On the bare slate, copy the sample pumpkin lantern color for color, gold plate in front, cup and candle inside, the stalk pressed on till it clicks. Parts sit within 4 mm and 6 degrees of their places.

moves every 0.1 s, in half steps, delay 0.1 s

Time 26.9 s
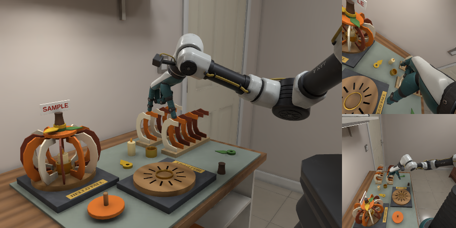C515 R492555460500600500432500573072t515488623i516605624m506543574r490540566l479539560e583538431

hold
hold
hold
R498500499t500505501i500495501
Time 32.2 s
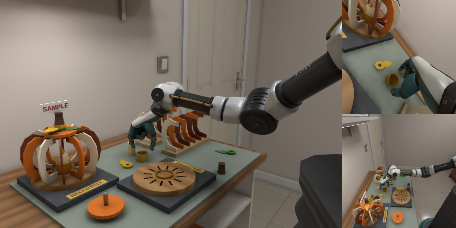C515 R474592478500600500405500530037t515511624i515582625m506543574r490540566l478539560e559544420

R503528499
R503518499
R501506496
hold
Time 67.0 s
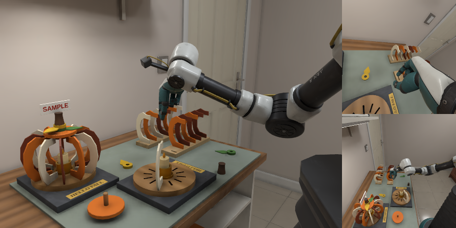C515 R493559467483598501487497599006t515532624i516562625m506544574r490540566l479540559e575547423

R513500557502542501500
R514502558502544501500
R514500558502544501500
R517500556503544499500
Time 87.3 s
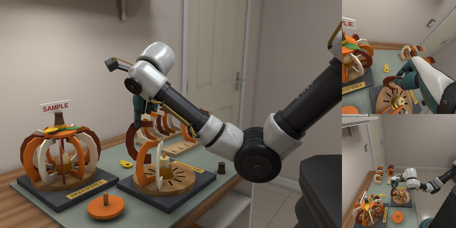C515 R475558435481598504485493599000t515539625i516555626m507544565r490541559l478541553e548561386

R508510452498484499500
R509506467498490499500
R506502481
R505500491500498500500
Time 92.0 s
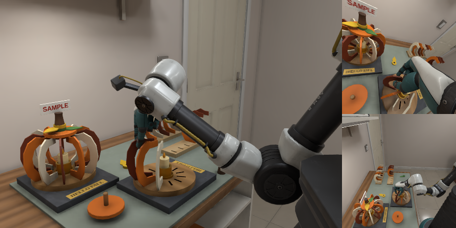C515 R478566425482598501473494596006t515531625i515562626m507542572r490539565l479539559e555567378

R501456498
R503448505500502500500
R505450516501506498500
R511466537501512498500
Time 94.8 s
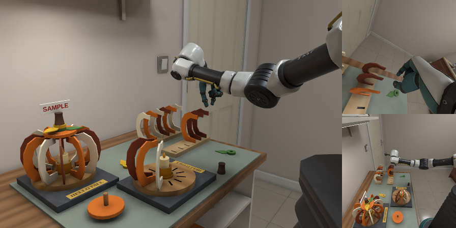C515 R539559514505600505579493560007t515531625i515562626m506543574r490540566l479539560e565529433

hold
hold
hold
hold
hold
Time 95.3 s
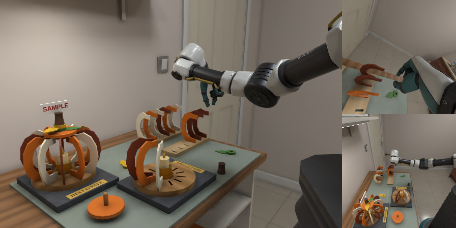C515 R540559515506600505580492559007t515531625i515562626m506543574r490540566l479539560e565529433

hold
R504494495
hold
hold
R501496496
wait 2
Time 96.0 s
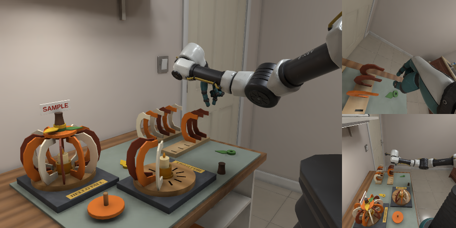C515 R540559514506600505580492559007t515531625i515562626m506543574r490540566l479539560e566529433

B498497502
B494492507
B490485512
B487479516
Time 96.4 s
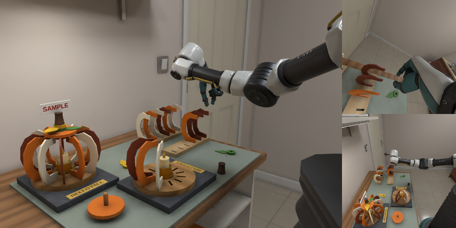C515 R538559515507600505579492560007t515531625i515562626m506543574r490540566l479539560e566529434

B484474518
B481471522
B480469524
B479467525
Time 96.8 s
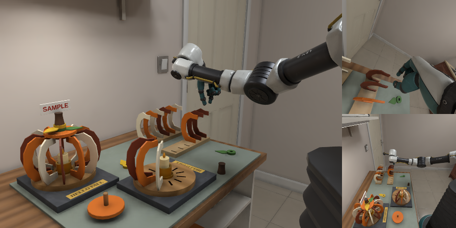C515 R536559523506600505576492565007t515531625i515562626m506543574r490540566l479539560e567528442

B479468524
B481470523
B483473521
B485477517
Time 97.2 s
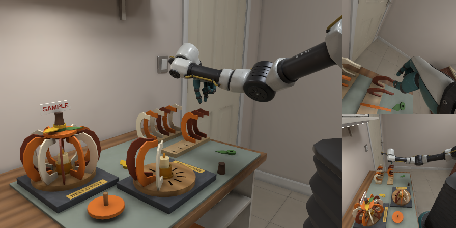C515 R533559531505600506571492570007t515531625i515562626m506543574r490540566l479539560e569529452

B488482514
B492488509
B496494505
hold
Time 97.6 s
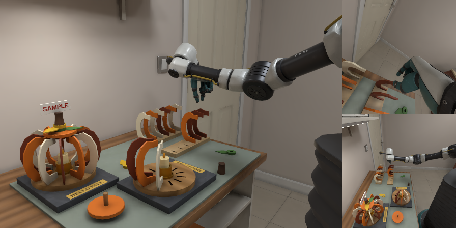C515 R531559535505600506569492572007t515531625i515562626m506543574r490540566l479539560e570529459

hold
hold
hold
hold
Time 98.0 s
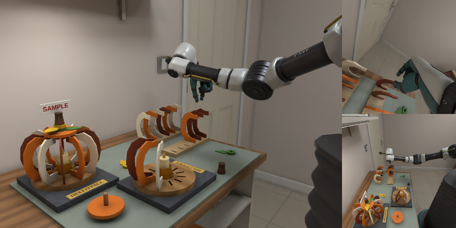C515 R530559534506600506568492572007t515531625i515562626m506543574r490540566l479539560e570529459

hold
hold
hold
R503500497
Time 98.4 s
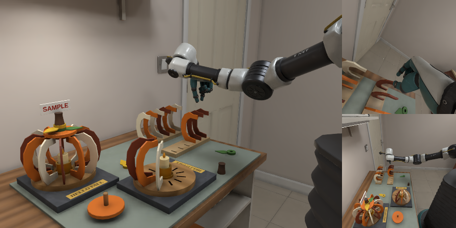C515 R530559535505600506568492572007t515531625i515562626m506543574r490540566l479539560e570529459

R503504499
R503508497
R504508495
R504504493
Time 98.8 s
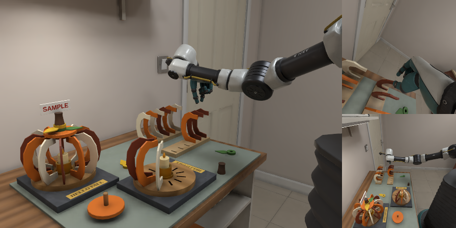C515 R530561535505600506568492572007t515531625i515562626m506543574r490540566l479539560e570529459

hold
hold
hold
R503504497
R503516497499498502500
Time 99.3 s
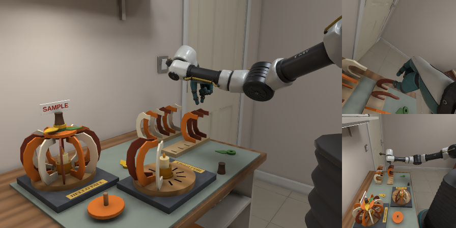C515 R531561534505600506568492572007t515531625i515562626m506543574r490540566l479539560e571530459

R503528497
R503534497
R503534497
R501530496
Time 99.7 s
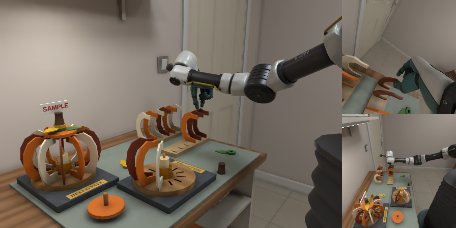C515 R531567534505600506568493573007t515531625i515562626m506543574r490540566l479539560e571531458

R501520496
R501510496
R503502497
hold
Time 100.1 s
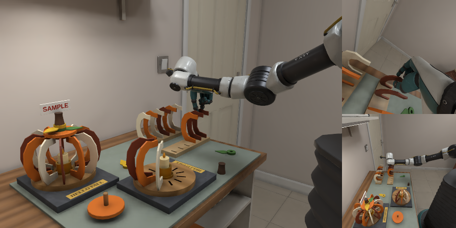C515 R530572534505600506568493573007t515531625i515562626m506543574r490540566l479539560e571533457

hold
Rt500506500i501494500
hold
Rt500506500i501493500
Rt500506500i501494500
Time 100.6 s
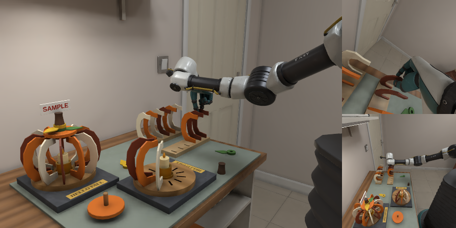C515 R531572534505600506568493573001t515535625i516558626m506543574r490540566l479539560e571533457

Rt500505500i501494500
Rt500502499i500496499
Rt501505498i501493497m500500499r500500499l500500499
Rt501508497i501493497m501500497r500500497l500500497
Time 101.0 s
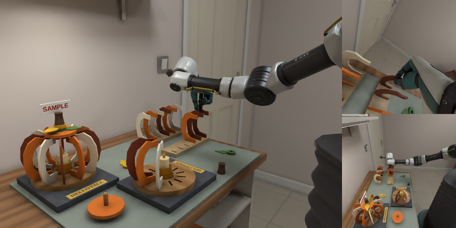C515 R531572534505600506568493573000t515538625i517554626m506543574r490540566l479539560e571533457

Rt501510497i501496498
R501490496t501509497m500500497r500500497
R501482496m500500497r500500497l501501498
R503470497
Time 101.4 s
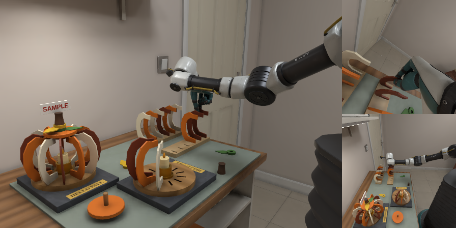C515 R531572534505600506568493573000t515536625i517551626m507543571r490540563l478539557e571533457

R503460497m500500497r500500497l501501498
R501448498500496500500
R494438498500488500500m500500497r500501498l500500498
R490424499500478500500
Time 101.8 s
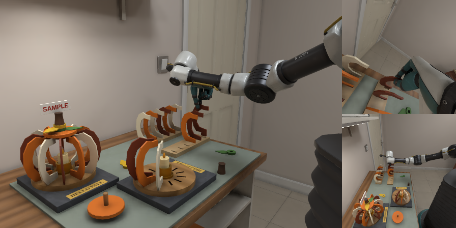C515 R530565535505600506567493574000t515536625i517551626m506543568r490540560l479540554e571531459

R485416499500470500500
R482410498500464500500
R477408494502460501500
R473408487503458499500
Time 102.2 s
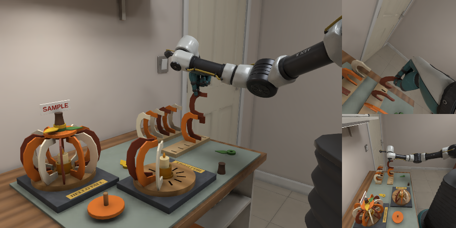C515 R527551535504600506553493584000t515536625i517551626m506543566r490541559l479540553e575527462

R470416477503458499500
R465428465500458500500
R460442451500458500500
R456460437498458499500t502510497i500498498m500501500r500501499l500501500
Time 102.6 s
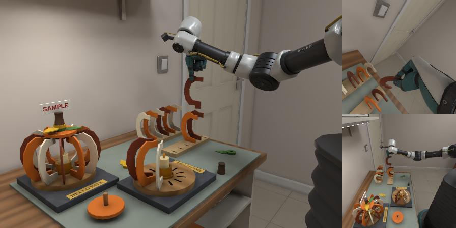C515 R521535532502600509528491596000t515536625i517551626m506543566r490541559l479540553e577522466

R453474425500458500500
R454488417499458502500
R454498411497456501500
R458506406497458501500
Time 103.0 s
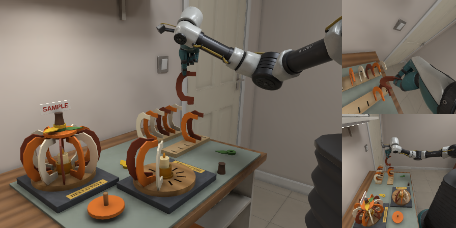C515 R512529519500600509500491600000t515536625i517551625m506544566r490542558l478541553e580522466

R461512403498458499500
R464514399498458499500
R469512399498458499500
R474512396497458501500
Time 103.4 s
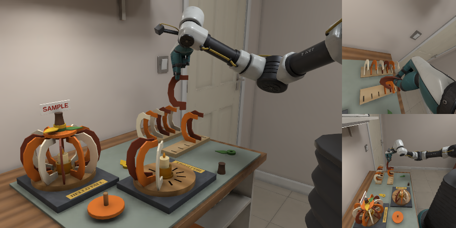C515 R504532501498600508472492596000t515536625i517551625m506544566r490542558l478541553e583525466

R478512396500456500500
R484512398500458500500
R486514396498458499500
R491514396498458499500
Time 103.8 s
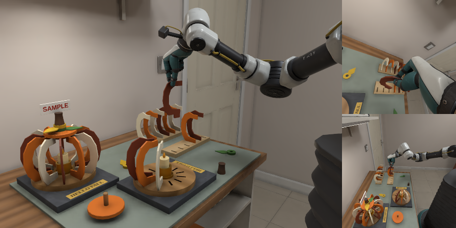C515 R500535481496600508446491584000t515536625i517551625m506544566r490542558l478541553e585530464

R495514397498458499500
R498514398498458499500
R502514399498458499500
R507516403498458499500
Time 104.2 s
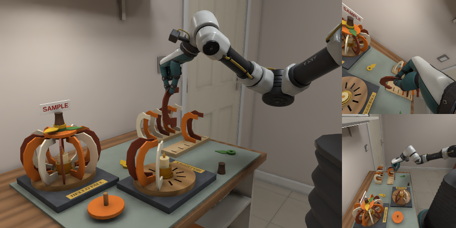C515 R499538462494600505425492565000t515536625i517551626m506544566r490542558l478541553e585536461

R508514406498458499500
R512516409498456499500
R513518411499458497500
R517520413499458497500
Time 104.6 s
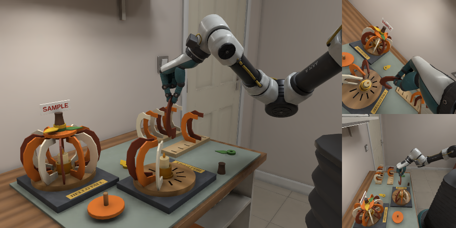C515 R500541444493600503409493542000t515536625i517552626m506544566r490542558l478541553e586543456

R516524415499458497500
R517528419499458497500
R515532423498458499500
R511536430498458499500
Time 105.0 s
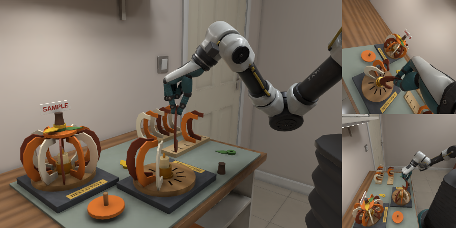C515 R504547428494600501401494515000t515536625i517552626m506544566r490542558l478541553e587552447

R506540437498460499500
R501540448499464502500
R498540457499468504500
R495532471501474504500
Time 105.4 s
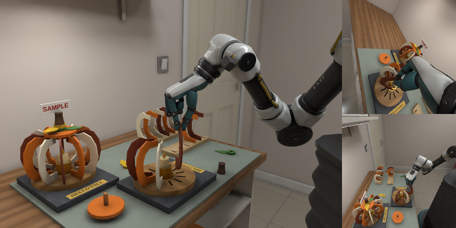C515 R505554416494600498401494488000t515536625i517552626m506544566r490542558l478541553e589560438

R494526479499480502500
R496518486499486502500
R497512491499490502500
hold
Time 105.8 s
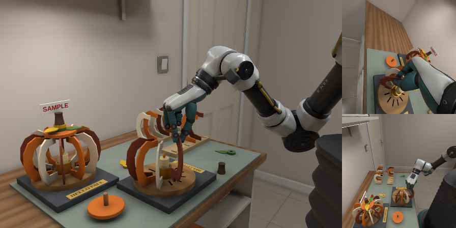C515 R504560412493600497404492473000t515536625i517552626m506544566r490542558l478541553e592562436

hold
hold
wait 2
R497498497
hold
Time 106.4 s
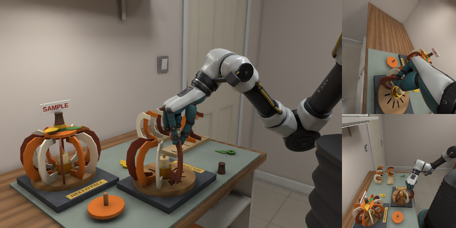C515 R504561412492600497405492471000t515536625i517552626m506544566r490542558l478541553e593562436

hold
hold
R496498501501500498500
R491500503501498496500
R488500504502498494500
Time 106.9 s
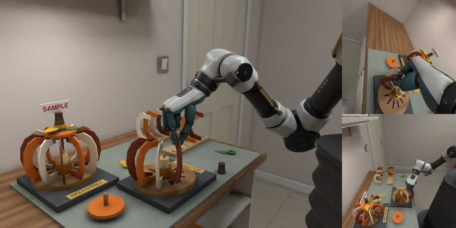C515 R504561412492600497405492471000t515536625i517552626m506544566r490542558l478541553e592562436

R491500503
R496500501503500499500
hold
R501500496
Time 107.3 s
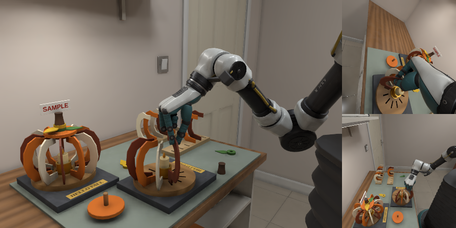C515 R502562414495600498405495470000t515536625i517552626m506544566r490542558l478541553e590562435

hold
hold
R499498497
hold
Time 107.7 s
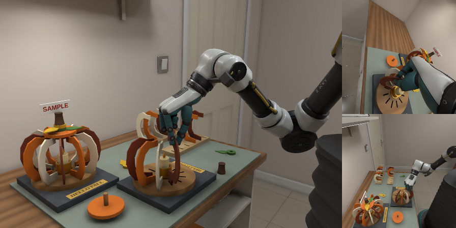C515 R502562414495600498405495471000t515536625i517552626m506544566r490542558l478541553e590562435

hold
R501500498
R501502496
R501504496
R499502496
R499502497
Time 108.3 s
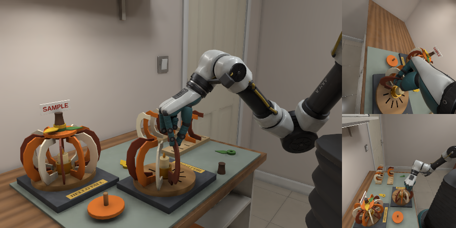C515 R502563414495600498405495471000t515536625i517552626m506544566r490542558l478541553e590563435

R499504497
R501504498
R501504496
hold
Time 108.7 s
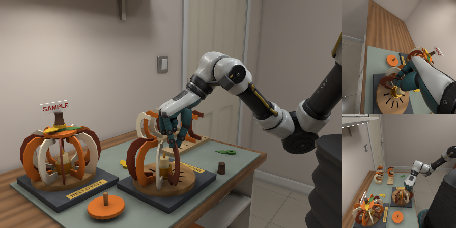C515 R502564414495600498405495471000t515536625i517552626m506544566r490542558l478541553e591563434

hold
hold
R499500497
R499502497
R501504498
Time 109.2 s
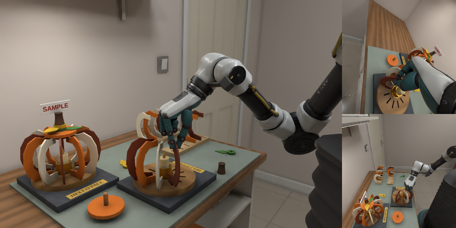C515 R502564414495600498405495471000t515536625i517552626m506544566r490542558l478541553e591563434

hold
hold
R499496496
hold
